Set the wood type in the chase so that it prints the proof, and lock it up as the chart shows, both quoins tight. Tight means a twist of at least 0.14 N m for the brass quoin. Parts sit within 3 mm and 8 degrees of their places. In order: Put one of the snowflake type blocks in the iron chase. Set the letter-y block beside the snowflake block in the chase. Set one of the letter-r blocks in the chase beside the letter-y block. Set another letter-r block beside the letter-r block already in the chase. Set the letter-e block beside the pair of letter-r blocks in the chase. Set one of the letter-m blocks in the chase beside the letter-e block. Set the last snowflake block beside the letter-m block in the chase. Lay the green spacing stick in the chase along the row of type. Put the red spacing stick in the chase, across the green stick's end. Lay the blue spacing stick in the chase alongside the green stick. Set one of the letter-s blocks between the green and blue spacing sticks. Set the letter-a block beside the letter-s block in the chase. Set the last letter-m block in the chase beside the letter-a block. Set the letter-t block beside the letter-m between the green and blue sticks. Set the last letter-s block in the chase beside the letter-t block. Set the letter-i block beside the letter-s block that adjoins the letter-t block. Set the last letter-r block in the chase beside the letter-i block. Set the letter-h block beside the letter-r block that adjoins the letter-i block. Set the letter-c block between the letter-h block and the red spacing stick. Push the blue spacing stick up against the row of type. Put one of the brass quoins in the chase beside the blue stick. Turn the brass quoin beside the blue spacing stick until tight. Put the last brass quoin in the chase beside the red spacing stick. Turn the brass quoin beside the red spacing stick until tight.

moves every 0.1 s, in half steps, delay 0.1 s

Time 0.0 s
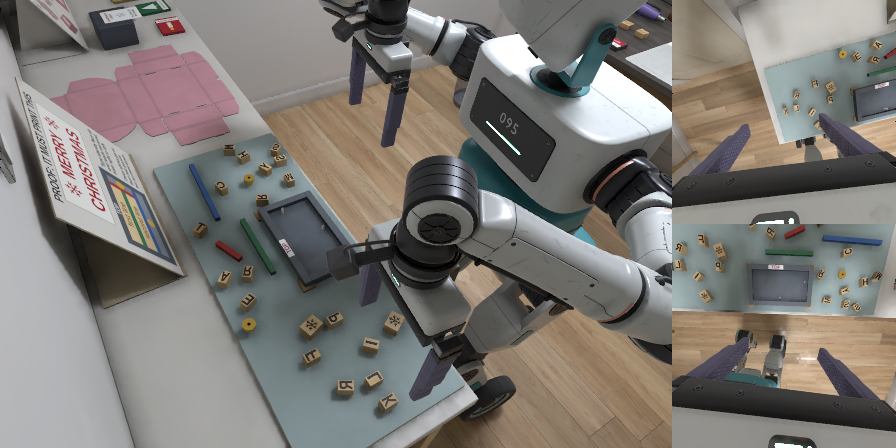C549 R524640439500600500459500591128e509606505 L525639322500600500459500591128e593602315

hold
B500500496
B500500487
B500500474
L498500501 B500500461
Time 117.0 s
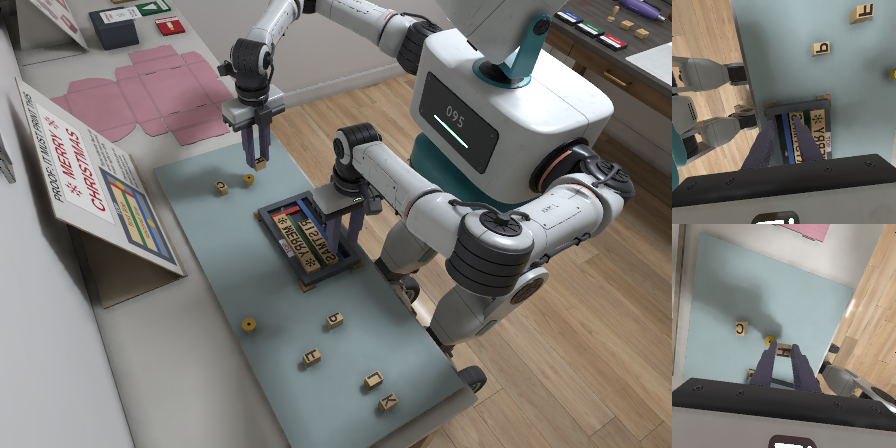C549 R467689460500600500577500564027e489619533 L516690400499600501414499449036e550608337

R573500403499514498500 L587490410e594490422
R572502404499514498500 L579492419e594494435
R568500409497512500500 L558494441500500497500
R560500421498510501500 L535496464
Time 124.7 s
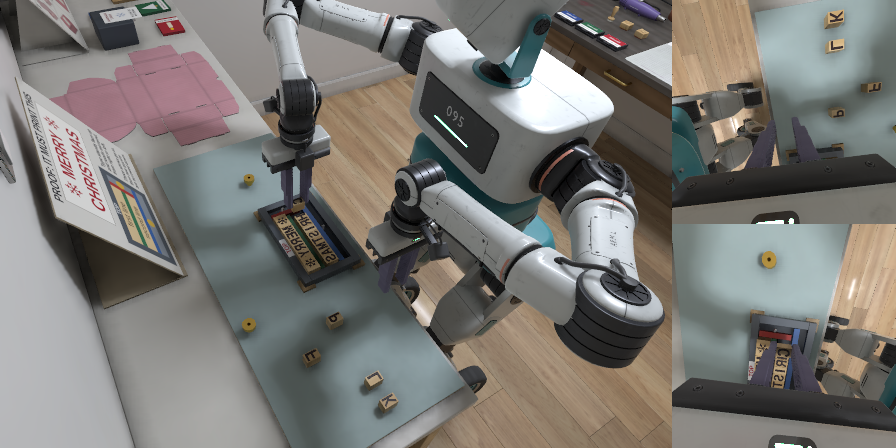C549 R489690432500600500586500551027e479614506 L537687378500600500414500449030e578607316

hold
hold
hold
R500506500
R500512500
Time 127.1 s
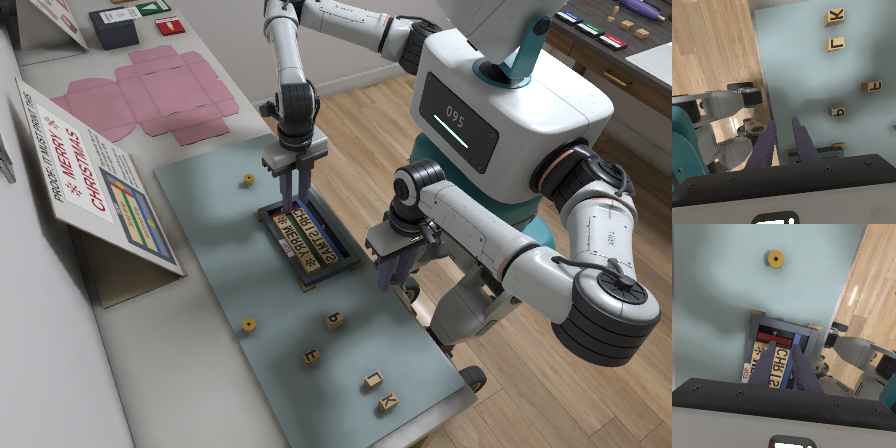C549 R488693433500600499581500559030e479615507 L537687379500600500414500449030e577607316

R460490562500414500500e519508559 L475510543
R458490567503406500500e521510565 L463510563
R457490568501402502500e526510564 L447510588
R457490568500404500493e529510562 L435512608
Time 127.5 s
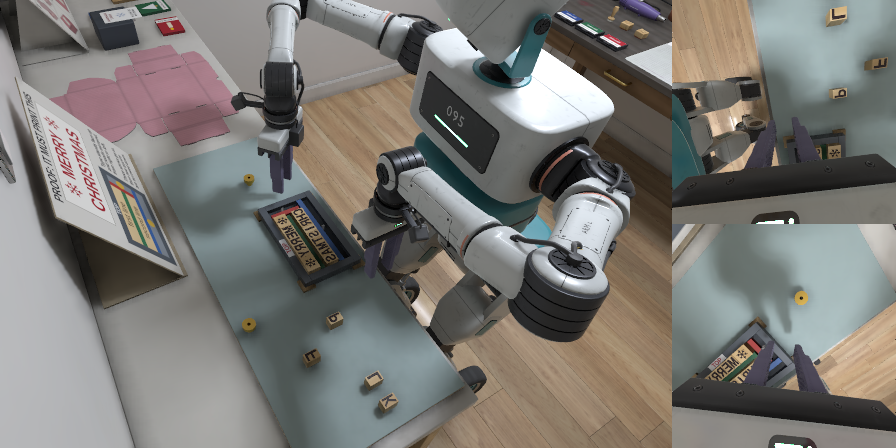C549 R479690447500600500523500597037e483617521 L530690390500600500414500449030e566607323

R460488565500410500500e528506552 L428510621
R465490559501418502500 L431510622
R474494541503440500500 L447510594
R484496525503464500500 L465508559
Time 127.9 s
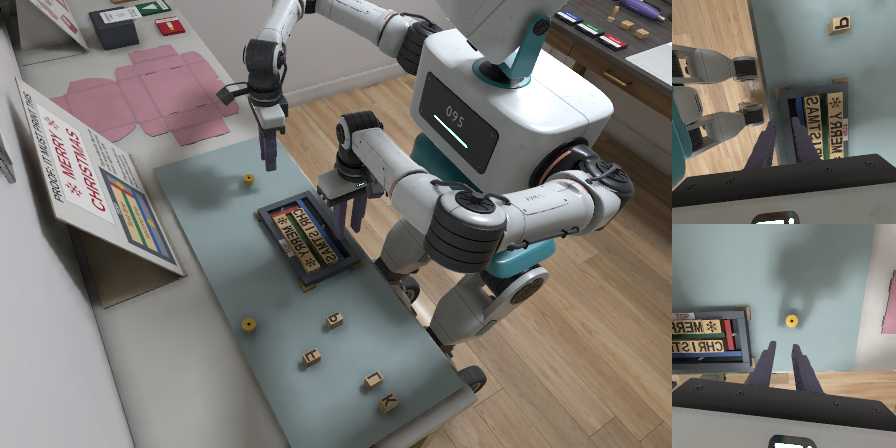C549 R471688461500600499460501592030e489619533 L515692416501600500414501449030e545608346

R493498511501482502500 L483504527
hold
hold
L499500498
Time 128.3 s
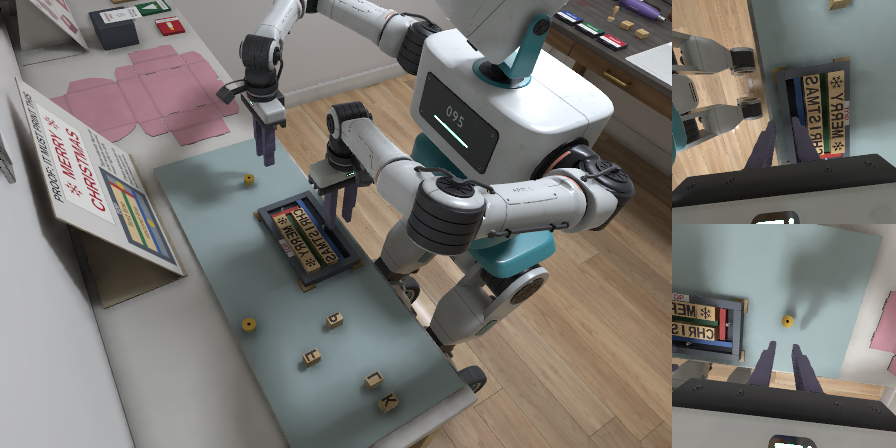C549 R469687463500600500449500586030e490619535 L512693421500600500414500449030e540610354

L499502498
L499510498
L499518498
L500524500
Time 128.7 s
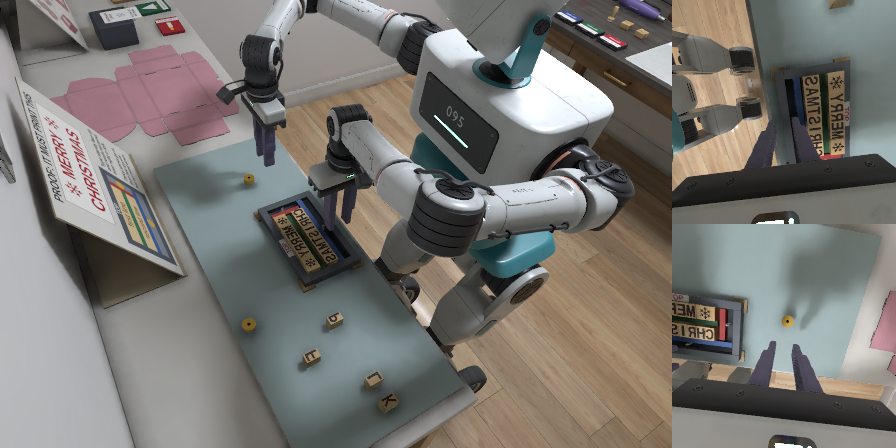C549 R469687463500600500449500586030e490619535 L512695421500600500414500449030e540611353

L501524502
L500520500
L499514498
L495508497
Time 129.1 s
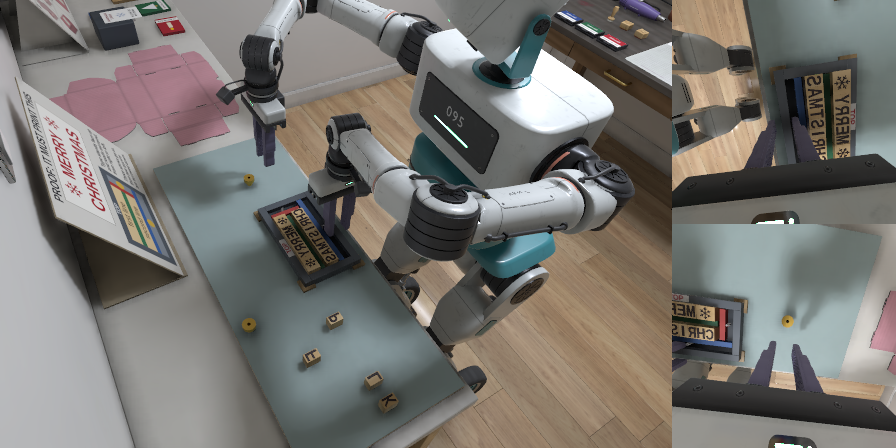C549 R469687463500600500449500586030e490619535 L512699421500600500414500449030e540613353

L492502496
L491500495
L492500496
L499500498
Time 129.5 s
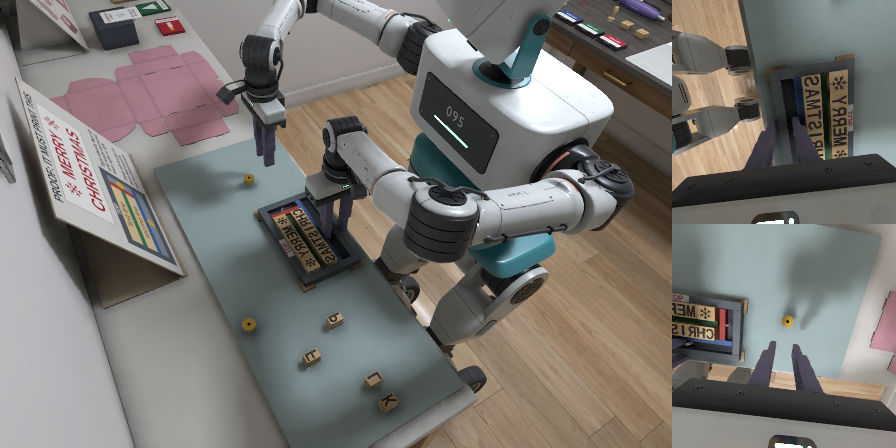C549 R469687463500600500449500586030e490619535 L510700420500600500414500449030e540614353

L504500502
hold
L501500502
hold
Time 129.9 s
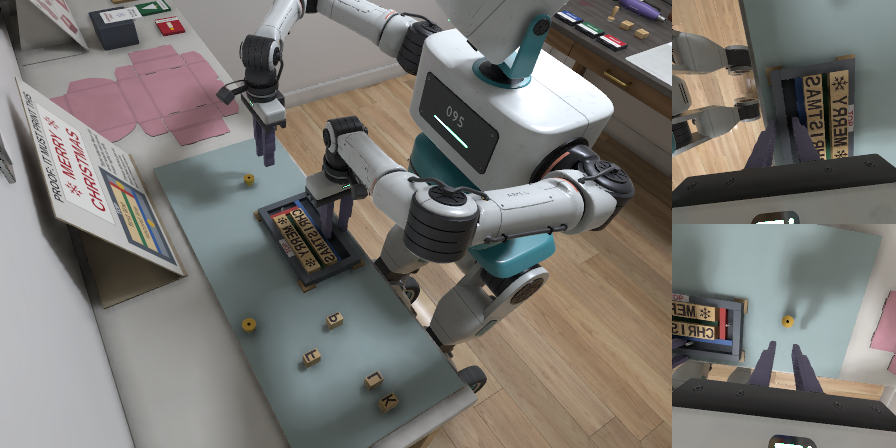C549 R469687463500600500449500586030e490619535 L511700420500600500414500449030e540614353

hold
L500488500
L500476500500500500508
L496468495500498500500
L490466485500496500500
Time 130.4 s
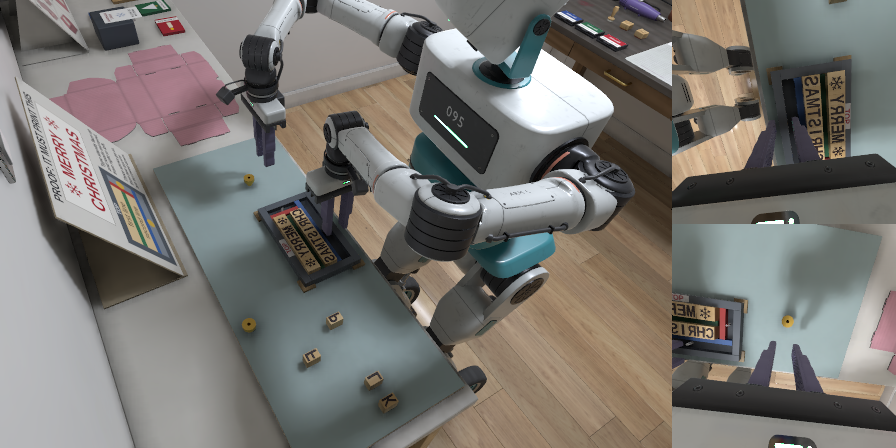C549 R469687463500600500449500586030e490619535 L511697420500600500414500449030e540613353

L474476462500488500500
R500500497 L457492437500480500500
R506502488 L441500414500474500500
R514506476 L430500397500470500500e521500463
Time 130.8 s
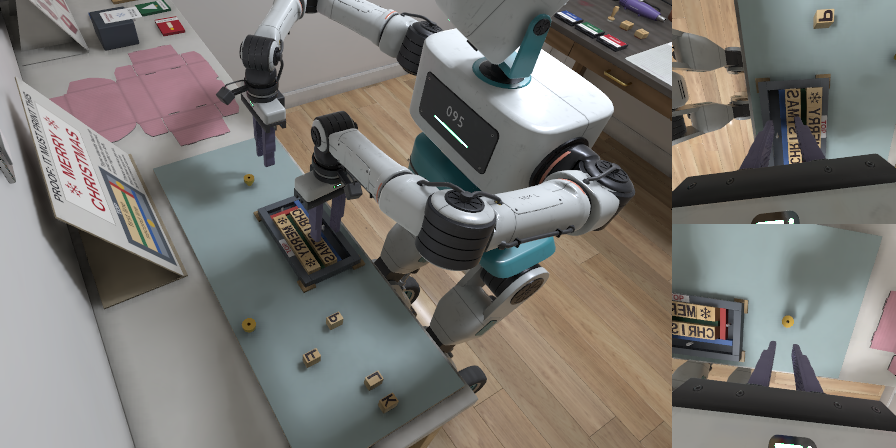C549 R469687462500600500449500586030e490619535 L504692410500600500420500440038e543611348

R528512455 L426500388500468500500e518504468
R538516436 L426500388498466501500
R542518428 L426502388498466501500
R541518429 L427500389498468501500
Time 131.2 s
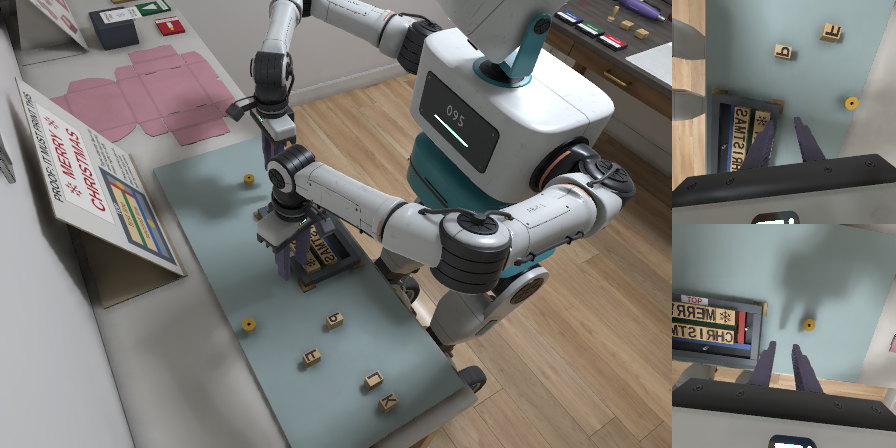C549 R476690451499600500449499586030e486618528 L487692386500600501438500422038e547613341

R530516448 L430500397498470501500
R518512468499500498500 L438500409498472501500
R507506487 L453500435498480501500
L472500461498488501500
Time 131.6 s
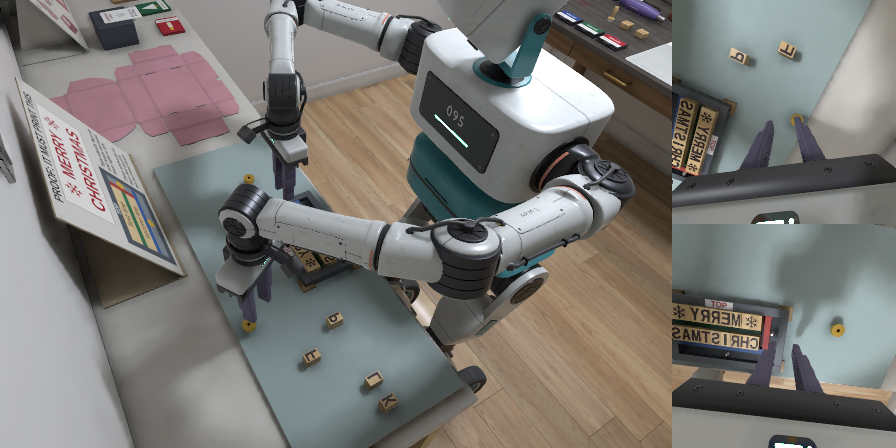C549 R482693441500600501449500586030e481619516 L473692364500600501457501410038e545617342

L486500483498494501500
R501500502
hold
R500500500
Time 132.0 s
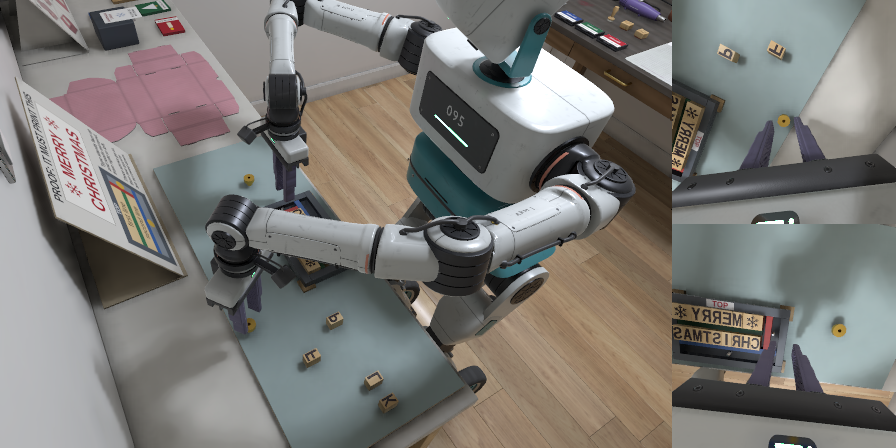C549 R482693441500600500449500586030e481619516 L471692360500600501460501408038e544618344

hold
hold
R500510500
R500520500
R500524500
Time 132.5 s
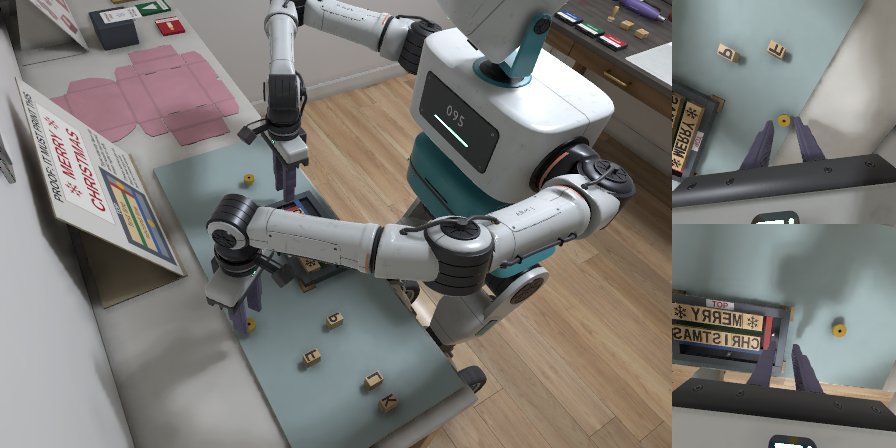C549 R482694441500600500449500586030e481619516 L471692360500600500460500408038e544618344

R502524499
R500520500
R500514500 L500502500
R502506496e499494496 L498510501
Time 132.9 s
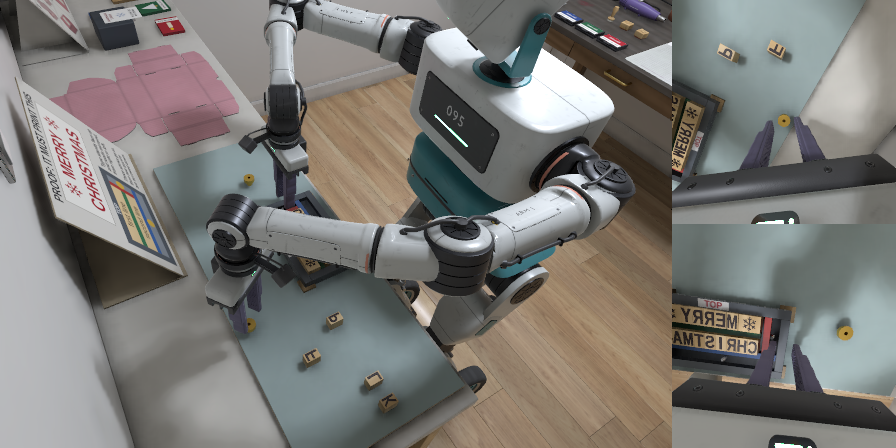C549 R482699441500600500449500586030e480621516 L471692360500600500460500408038e544618344

R505502491 L498520501
R505500491 L500522500
R504500492 L500518500
R502500499 L500514500
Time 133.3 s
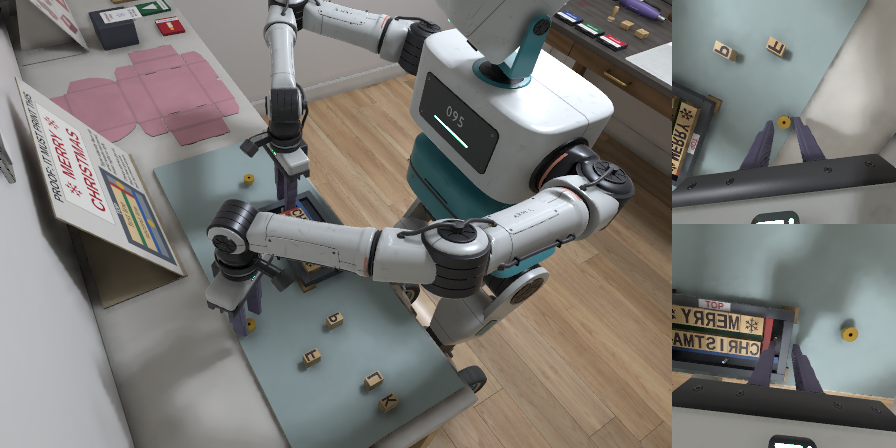C549 R483700440500600500449500586030e480621514 L471695360500600500460500408038e543620344

R498500504 L500512500
hold
hold
L499500498500500500483
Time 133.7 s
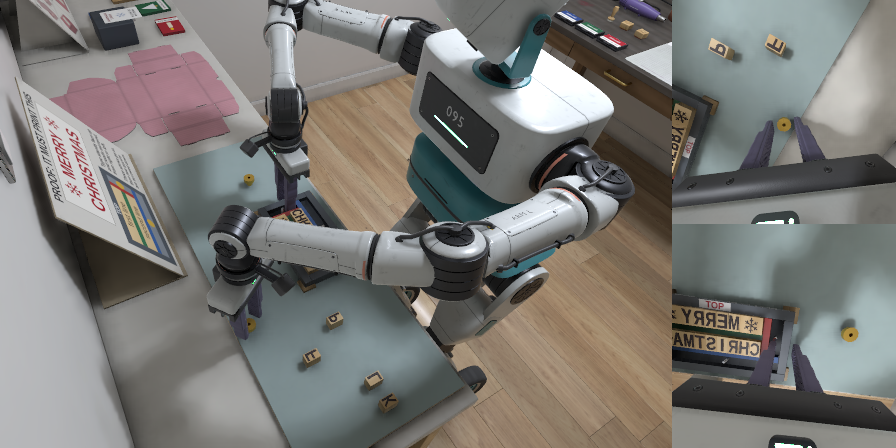C549 R483700440500600500449500586030e480621514 L471698360500600500460500408038e543621344

hold
hold
hold
hold
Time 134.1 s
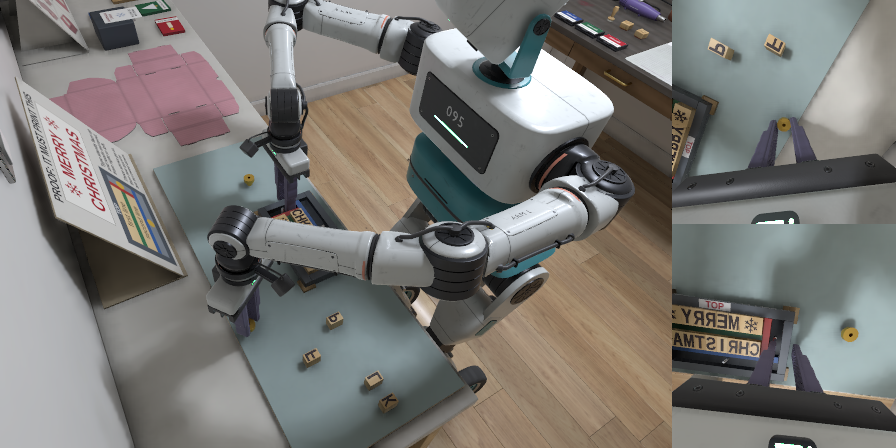C549 R483700440500600500449500586030e480621514 L470698360500600500460500408024e543621344

hold
R500488500 L500486500
R498476501500500500508 L501472502
R494466505 L502456506498496501500
R486466511 L506450511500490500500
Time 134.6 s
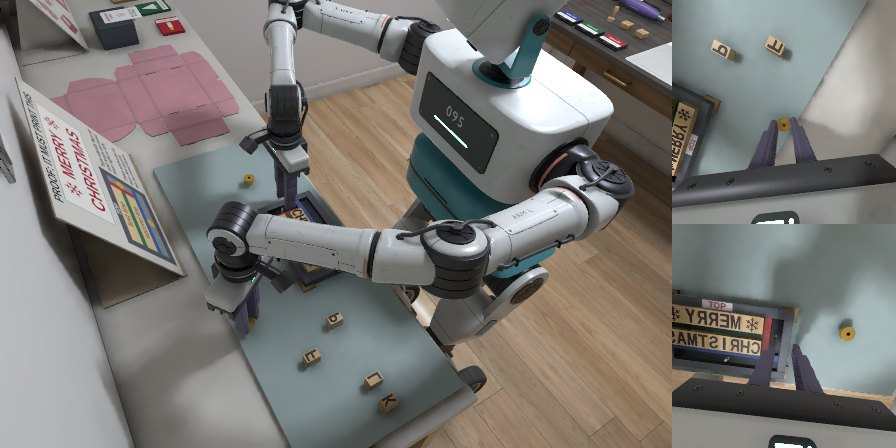C549 R483697440500600500449500586030e480620515 L470695360500600500460500408024e544620344

R463478530500504500500 L518462532500472500500
R438492547500506500500 L532482559500454500500
R422498560500508500500 L546494583500434500500e507470497
R418500563500508500500 L553498598502420499500e505464506
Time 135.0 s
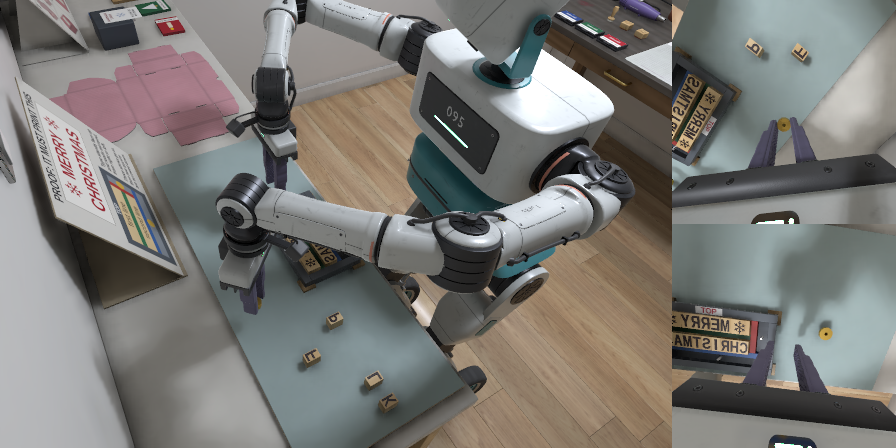C549 R475692446500600500451500587038e483619521 L474688368499600500480500402024e545614342

R433502551501506502500 L561500608502412499500
R457502532501504502500 L561500612502408499500
R480500516 L561500612502406499500
L561500612502406499500
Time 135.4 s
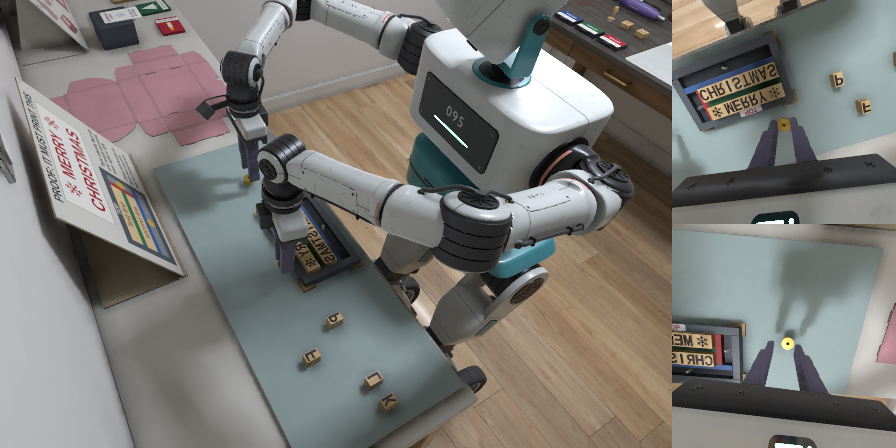C549 R460693457500600500456501590038e486620528 L487687391499600500543500410024e546606345

L560500611502410499500
L556500602502416499500
L544502577502434499500
L530506553502456499500
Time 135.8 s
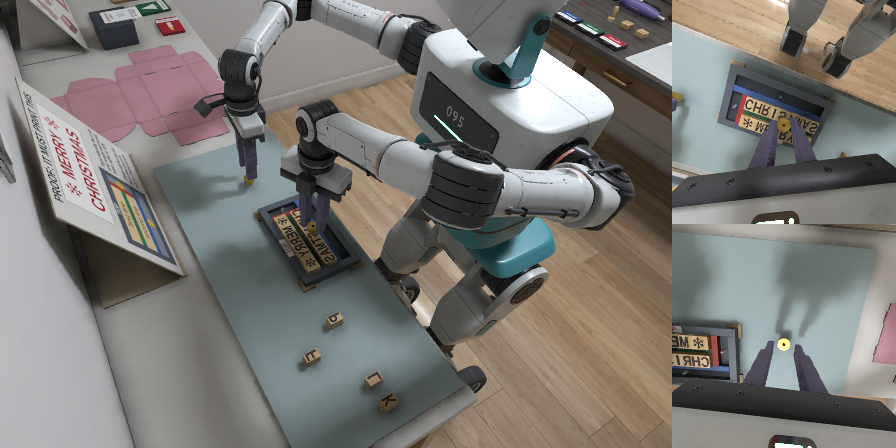C549 R460692458500600500456500590038e486620528 L499687412499600500586500450024e543599357

L514510527502476499500
L505510509
L500506500
hold
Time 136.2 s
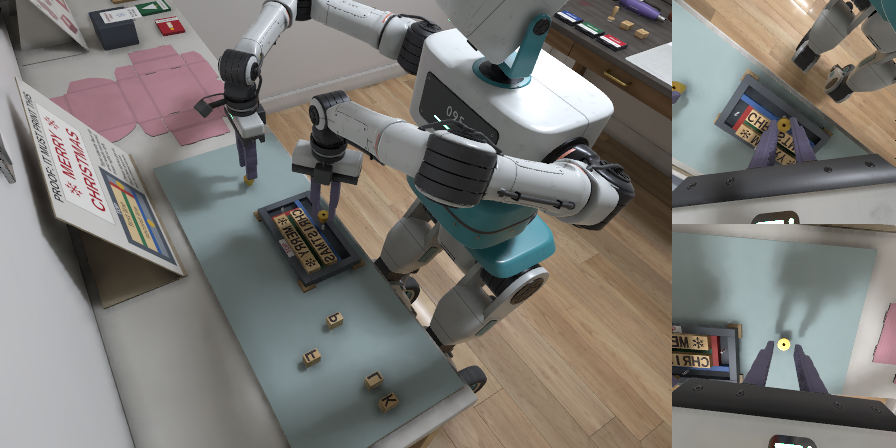C549 R460692458500600500456500590038e486620528 L504689422500600500597500477024e541597362

hold
L498500501
hold
L501508502
L501514502
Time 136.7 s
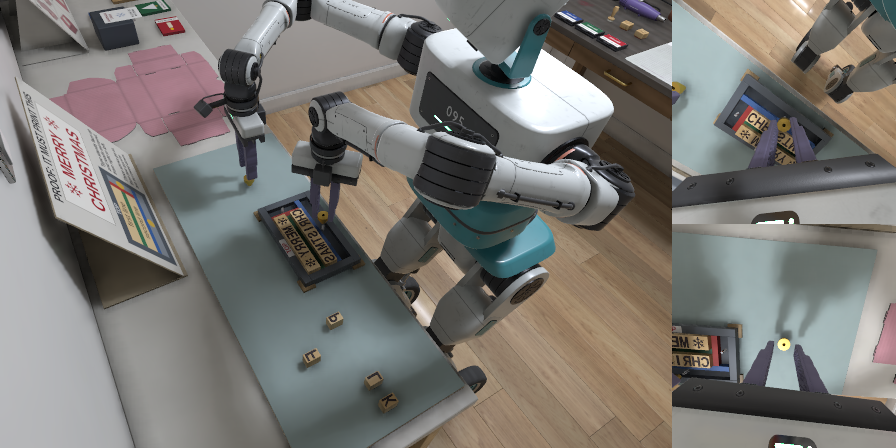C549 R460692458500600500456500590038e486620528 L504690422500600500597500476024e541598362

L500518500
L500518500
L500516500500498500500
L500512500
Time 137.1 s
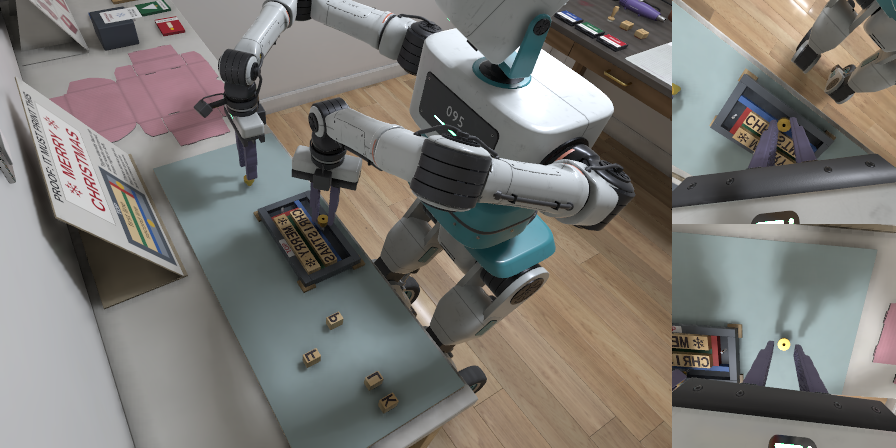C549 R460692458500600500456500590038e486620528 L504693422500600500597500476024e541599362

L500508500
L500506500
hold
hold
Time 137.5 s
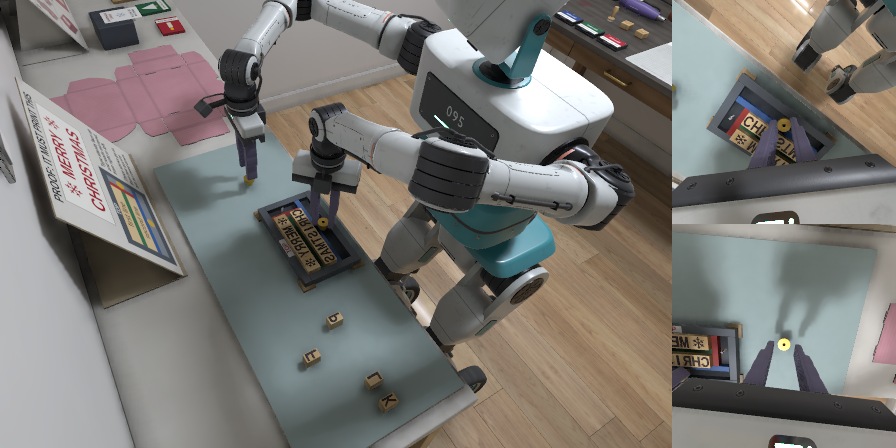C549 R460692458500600500456500590038e486620528 L504695422500600500597500477024e540600362

L498502501500516500496
L498500501500536500500
L498500501500568500500
L498500501500594500500
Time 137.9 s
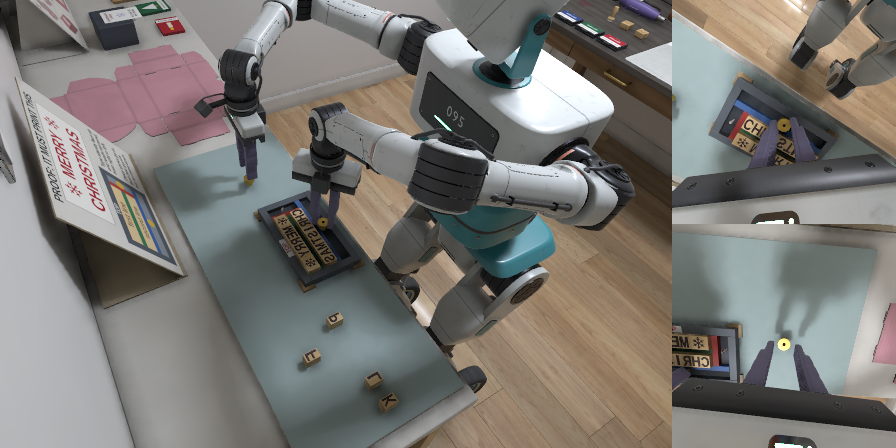C549 R460692458500600500456500590038e486620528 L504695422500600500594500465024e540601362

L498500501500606500500
L498500501500608500500
L498500501503610500500
L498500501503610500500
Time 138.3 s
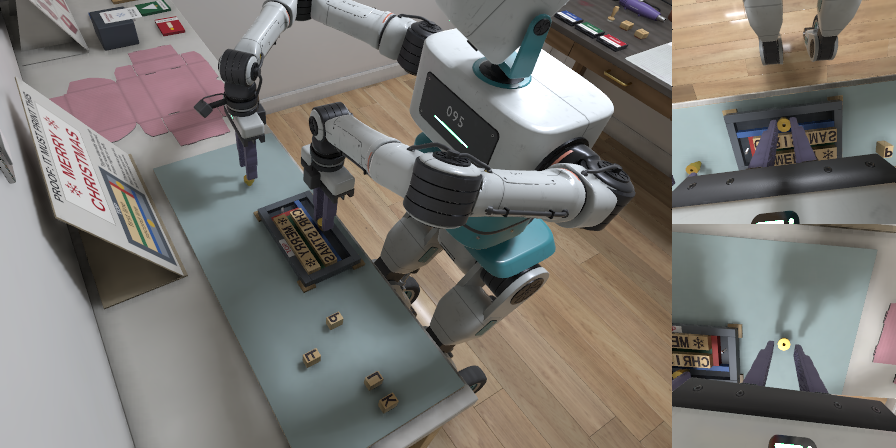C549 R460692458500600500456500590038e486620528 L504695422500600499543499410023e539606360

L498500501500610500500
L498500501500608500500
L498500501501608502500e499512493
L498500501501608502500
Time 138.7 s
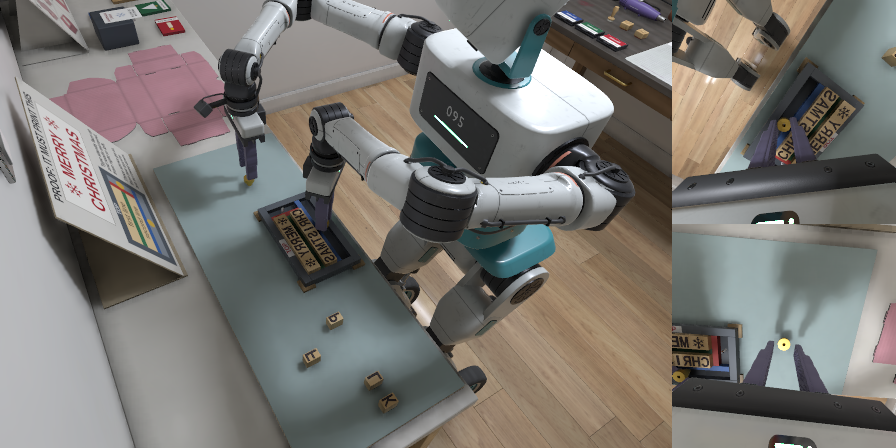C549 R460692458500600500456500590038e486620528 L504695422500600499472499404023e538610358

L498500501500608500500
L498500501500608500500
L498500501500608500500
L498500501502608499500
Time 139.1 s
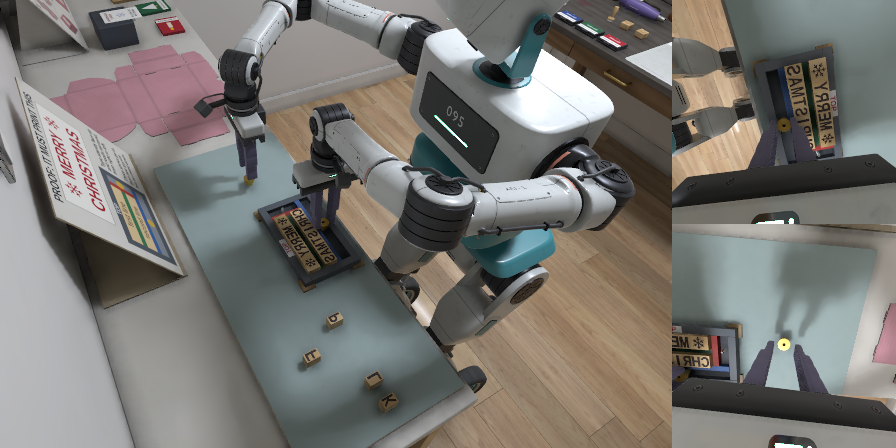C549 R460692458500600500456500590038e486620528 L504695422500600500406500465023e538613357

L498498501502610499500
L498498501500610500500
L498498501500608500500
L498498501500608500500
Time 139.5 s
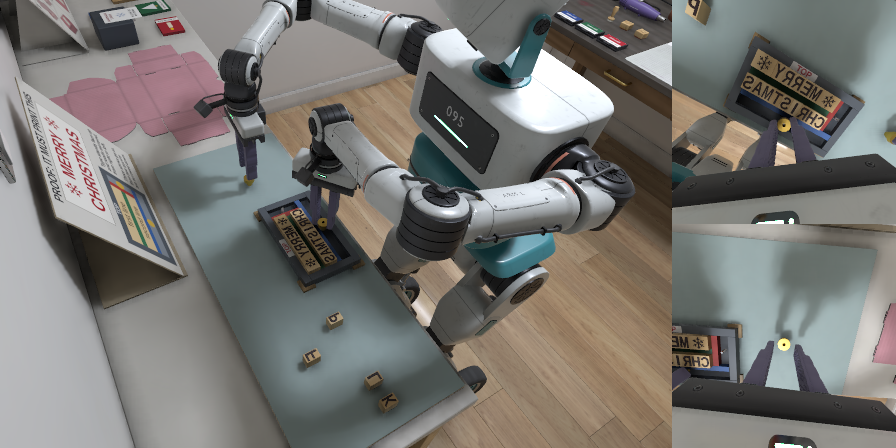C549 R460692458500600500456500590038e486620528 L504695422500600500411500546023e538616356

L498498501500608500500e502500496
L498498501500608500500
L498498501500608500500
L498498501500602500514
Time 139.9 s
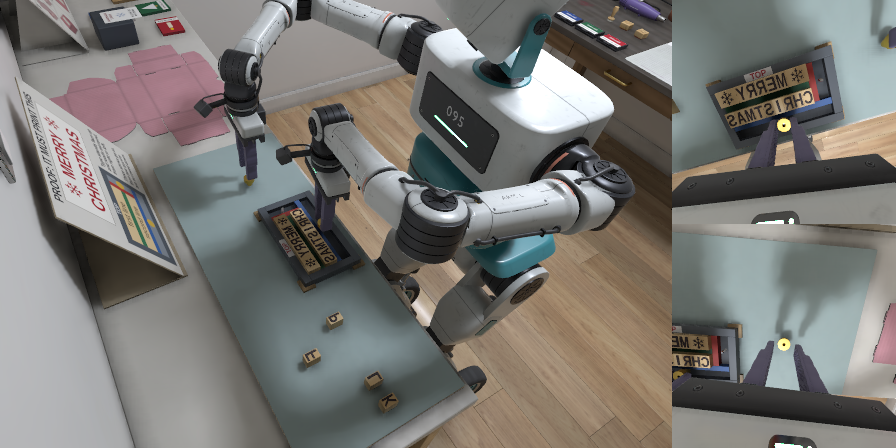C549 R460692458500600500456500590038e486620528 L504695422500600500473500596023e538618356

L498498501501566502505
L498498501501520502500
L498498501500462500500
L498498501500412500500
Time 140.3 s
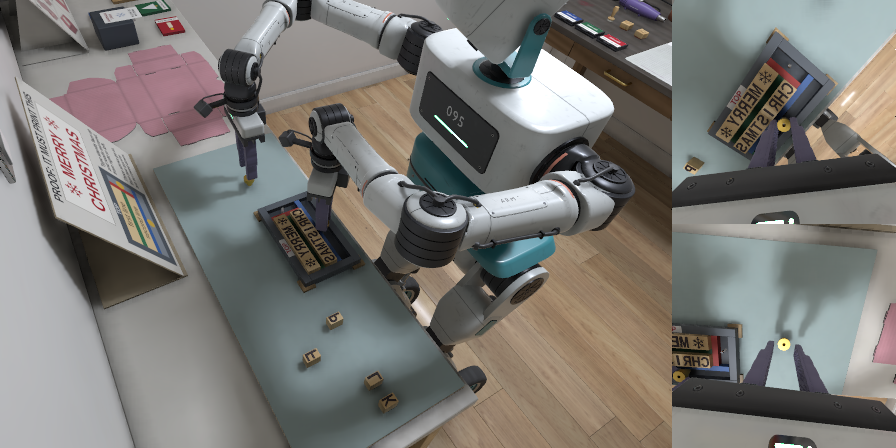C549 R460692458500600500456500590038e486620528 L504695422500600500522500598023e538619355

L502500499500390500500
L502500499500388500500
L500502500500388500500
L500502500500388500500e501488502
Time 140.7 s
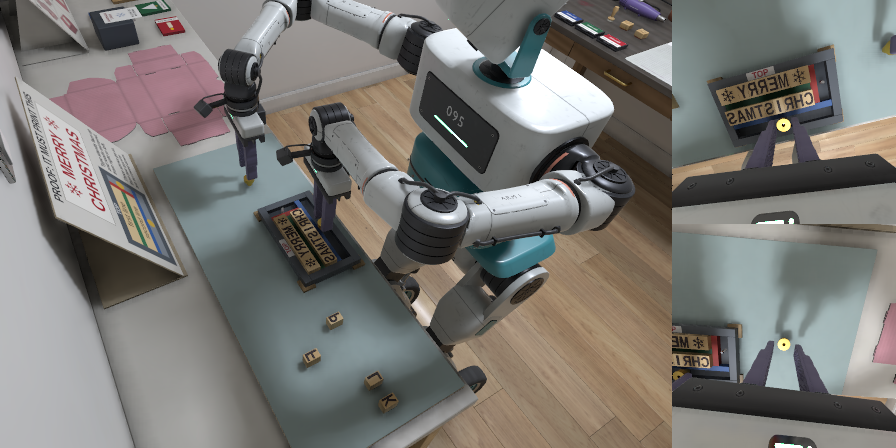C549 R460692458500600500456500590038e486620528 L504695422500600500450500586028e538618356

L500500500500388500500
L500498500500388500500
L500500500501388502500
L500500500501390502500e503484500
